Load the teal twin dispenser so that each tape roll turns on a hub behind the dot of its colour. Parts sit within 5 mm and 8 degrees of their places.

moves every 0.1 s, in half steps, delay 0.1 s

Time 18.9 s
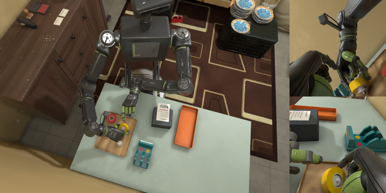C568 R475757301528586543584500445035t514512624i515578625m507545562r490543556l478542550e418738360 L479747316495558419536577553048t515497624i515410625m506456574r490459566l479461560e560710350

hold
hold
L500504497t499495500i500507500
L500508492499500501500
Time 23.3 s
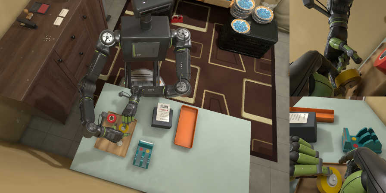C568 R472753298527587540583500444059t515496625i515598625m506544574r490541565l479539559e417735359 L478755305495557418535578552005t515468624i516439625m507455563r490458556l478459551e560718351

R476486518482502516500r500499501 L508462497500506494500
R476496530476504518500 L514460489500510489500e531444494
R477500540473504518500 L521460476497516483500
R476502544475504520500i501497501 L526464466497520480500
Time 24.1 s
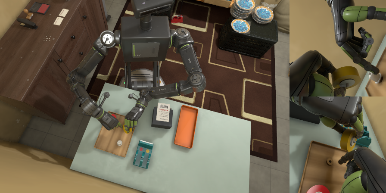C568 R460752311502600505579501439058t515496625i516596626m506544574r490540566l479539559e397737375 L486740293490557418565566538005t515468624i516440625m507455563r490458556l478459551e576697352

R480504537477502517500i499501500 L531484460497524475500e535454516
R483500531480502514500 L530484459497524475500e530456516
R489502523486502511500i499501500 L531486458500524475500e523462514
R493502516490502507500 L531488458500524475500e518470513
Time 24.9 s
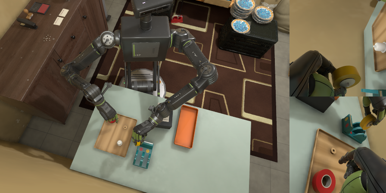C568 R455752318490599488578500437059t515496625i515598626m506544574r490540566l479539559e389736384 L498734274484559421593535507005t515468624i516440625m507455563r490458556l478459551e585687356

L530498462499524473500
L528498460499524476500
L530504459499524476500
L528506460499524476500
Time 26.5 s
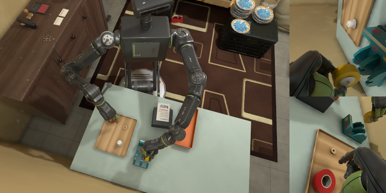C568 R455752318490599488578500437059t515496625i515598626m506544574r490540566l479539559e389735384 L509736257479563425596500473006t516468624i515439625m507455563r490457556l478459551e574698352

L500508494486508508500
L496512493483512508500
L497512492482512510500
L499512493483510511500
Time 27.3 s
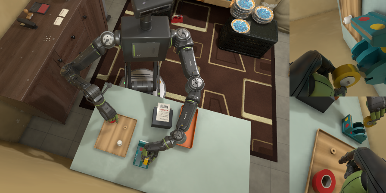C568 R455752318490599488578500437059t515496625i515598626m506544574r490540566l479539559e389735384 L507739254463543418592505461006t516468624i515439625m507455563r490457556l478459551e574711351

hold
hold
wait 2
Lt499492498i501508498
L503498503
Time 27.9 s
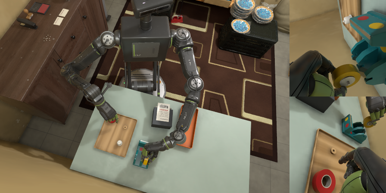C568 R455752318490599488578500437059t515496625i515598626m506544574r490540566l479539559e389735384 L507739253463543418592505461006t516468624i515439625m507455563r490457556l478459551e573711351

hold
hold
hold
R500508503t500504500i500496500 L500502503
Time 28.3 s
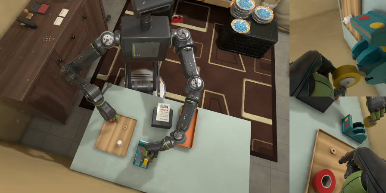C568 R455752318490599488578500437059t515496625i515598626m506544574r490540566l479539559e389735384 L507739253463543418592505461006t515468624i515439625m507455563r490457556l478459551e574711351

R500514503 L500506503501498501500
R500522503t500504500 L500510503501496501500
R503526503500498500500t500504500i500497500 L501514504501494504500
R503528503t500504500i500497500 L501518504
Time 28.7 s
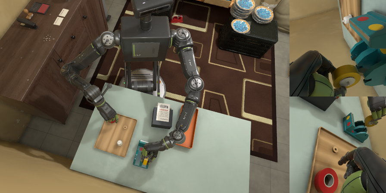C568 R455756318490599488578500438052t515501625i515593626m506544574r490540566l479539559e389737385 L506740254465544417593506464006t515468624i515439625m507455563r490457556l478459551e575712351

R501526501t500504500i500497500 L503520503501498501500
R501520501t500504500i500497500 L501518501
R501512501t500504500i500497500 L501516501
R503506503499500501500t500504500i500497500 L503516503
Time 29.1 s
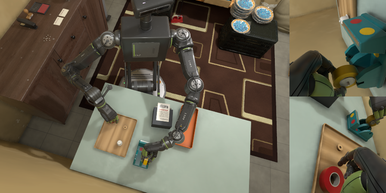C568 R455760318491599488578500438045t515506625i515589626m506544574r490540566l479539559e389738387 L507744254465544417593507465006t515468624i515439625m507455563r490457556l478459551e574715352

Rt500504500i500497500 L503516503
Rt500499500i500497500 L503516503
R501502501i500497500 L503516503
Ri500497500 L503514503
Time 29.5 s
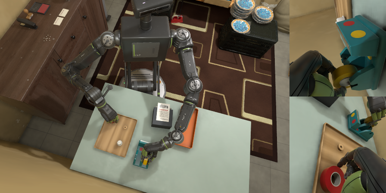C568 R455761318490599488578500438043t515507625i515585626m506544574r490540566l479539559e389738387 L507748254465544417593507464006t515468624i515439625m507455563r490457556l478459551e574717352

Ri500497500 L503510503
Ri500496500 L501506504
Rt500499500i500496500 L501504507
Ri500496500 L503504508
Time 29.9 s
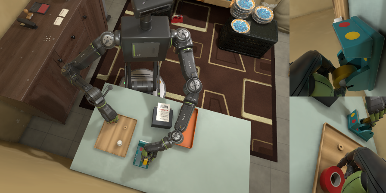C568 R455761318490599488578500438041t515506625i515581626m506544574r490540566l479539559e389738387 L507749254465544417593507464006t515468624i515439625m507455563r490457556l478459551e574718352

Ri500495500 L506502508
Ri500495500
Ri500495500 L503500506
Ri500494500
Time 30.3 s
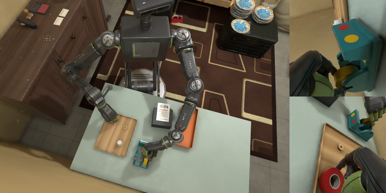C568 R455761318490599488578500438040t515505625i515577626m506544574r490540566l479539559e389738387 L507749255465544417593507465006t514468624i515439625m507455563r490457556l478459551e576718352

Rt500505500i500495499
Rt501514500i501488498m501500498r500500497l500501498
Rt501522499i502482496m501500497l501500497
R501500501t501522498i502481495m500500497r500500497l501501497 Lt501494498i501506498
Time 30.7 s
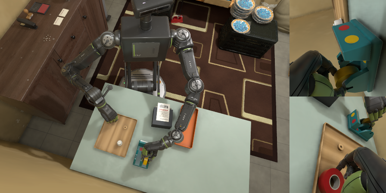C568 R455761318490599488578500438037t515507625i515574626m507544572r490540564l479539557e389738387 L507749255465544417593507464006t514468624i515439625m507455563r490457556l478459551e576718352

R503494500t501523498i502480495m500500497r500500497l501501497 Lt500498500i500502500
R503488497500502500500m500500497r500500497 Lt500501500i500499500
R506480483500508500500m500500497r500500497l500500498 L503498503t500503500i500497500
R509474466500512500500m500500497r500500497l500500498 L504492504t500505500i500495500
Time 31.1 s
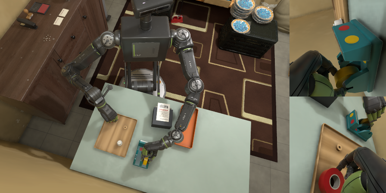C568 R455758316490599488577500436037t515507625i515574625m506544568r490540561l479540554e390738385 L507749255465544417593507464009t514470624i515437625m507455563r490457556l478459551e576717352

R513474445500520500500 L504482504t501517500i500483500m500499503r500502503l500500503
R519476428500526500500m500500497r500501497l500501498 L504472507t501526500i500474500m500501504r500501503l500501503
R520478415500530500500 L506458514500498500500m500500506r500502506l501502506
R520478412499532501500 L510446518501498501500t500513500i500488500m500500506l501501504
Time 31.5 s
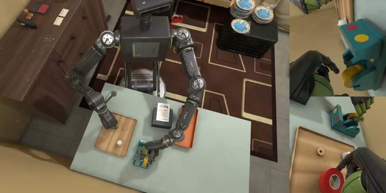C568 R458753301488599491564501423037t515507625i515574625m506544565r490541558l479541552e400738372 L508743256466544417593507465043t515493625i515413625m507456567r490458560l478460554e580713353

R519482419499530501500m500501498r500501499l500501499 L508444520503498503500t500504500m500500506l500500503
R517486432497526500500 L510452518506496503500m500501505r500500502l500500502
R511490452497520500500 L508468514507494504500r500500502
R506494472499512501500r499501499 L504480510506496503500r500500502
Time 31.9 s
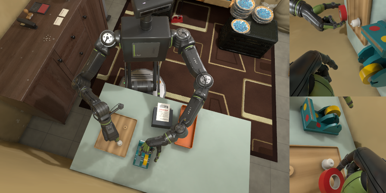C568 R462749286487599493548500412037t515507625i515574625m506545563r490542557l478542551e411735362 L510733260467546418594510468049t515497625i515410626m507456574r490459564l478460558e586706354

R501498487499506501500 L501492504504498501500r500500502l501500501
R500500497 L500496503
hold
Ll500501501
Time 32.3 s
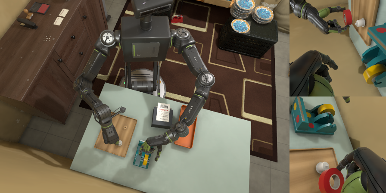C568 R462749284486599493546500411037t515507625i515574625m506545563r489542556l478542551e412734361 L510732260468548418595512469048t515497625i515410626m507457574r490459565l479460559e587704354

R501500501
R507502499 L503496503501498501500
R514502494 L504490504506494503500
R521504487 L507478510511490506500
R527506484 L510470513517488509500
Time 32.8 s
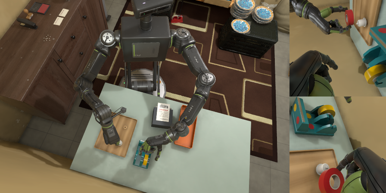C568 R464749283486599493546500411037t515507625i515574625m506545563r489542556l478542551e415734359 L510731261469550419595514473048t515497625i515410626m507457574r490459565l478461560e588701355

R531510483 L511460514523484511500
R527512484 L513456516525482511500
R518514490 L510458518525480511500
R510518496 L507464521525480514500
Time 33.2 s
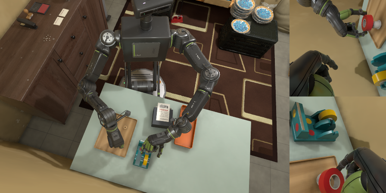C568 R469751279486599493546500411037t515507625i515574625m506545563r489542556l478542551e420734357 L513722263475561425596525488048t515497625i515410626m507457574r490459565l478461560e590690357

R504522499501500501500 L499476527524480516500
R503522500 L491490531520478517500
R501522501 L483502540518478518500
R499520501 L479512544517478520500
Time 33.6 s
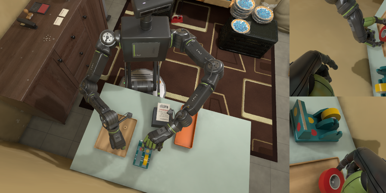C568 R471756278485599494546501411037t515507625i515574625m506545563r489542556l478542551e421736357 L512718269478570432593537508048t515497625i515410626m507457574r490459565l478461560e592680361

R497514500503500494500 L476516547516478521500
R496508499507500490500 L474518545514478523500
R494504497514500486500 L474520545514476523500
R494500494518500482500 L473522544513476521500
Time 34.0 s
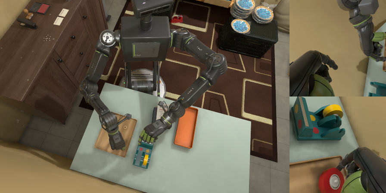C568 R470758278490599498546503411037t515507625i515574625m506545563r489542556l478542551e421736357 L507722279477574437582549528048t515497625i515410626m507457574r490459565l478461560e591674364

R493498493523500477500 L463530540508478520500
R493498493524500476500 L452538534503478520500
R490500493524500476500 L441550528496478518500e453532467
R490500493524500476500 L431558524489478517500e436548459
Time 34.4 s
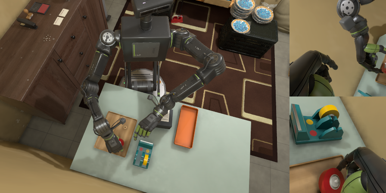C568 R469758277507599515547510413037t515507625i515574625m506545563r489542556l478542551e424733355 L498729287477574437567559544048t515497625i515410626m507457574r490459565l478461560e585677360

R493500493526500475500 L422562521484478516500e431574456
R493500493526500475500 L422564518483478514500e436610459
R494500494521500479500 L431560515484480513500e435616469
R496500499518500482500 L443550514487482513500
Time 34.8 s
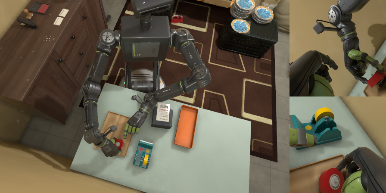C568 R467758275525591534550518415037t514507625i515574625m506545563r489542556l478542551e430727351 L482742290480564426553571547048t515497625i515410626m507457574r490459565l478461560e571698351

R497500500513500487500 L460534511490488510500
R499502501508500494500 L475522508493492504500
R501500501504500499500 L490510504494496503500
hold
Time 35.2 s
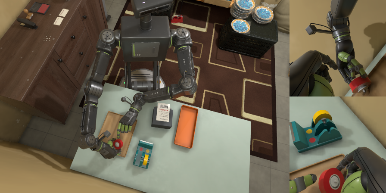C568 R467757275532585542552521417037t514507625i515574625m506545563r489542556l478542551e434722348 L474748292483558421545576546048t515497625i515410626m507457574r490459565l478461560e562707350

L501502501500500500500
L501500501
hold
hold
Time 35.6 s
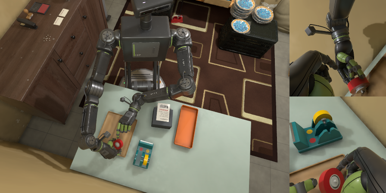C568 R467757275531585542552521417037t514507625i515574625m506545563r489542556l478542551e434722348 L474748292483558420545576546048t515497625i515410626m507457574r490459565l478461560e562707350

hold
R501500504
R503500506
hold
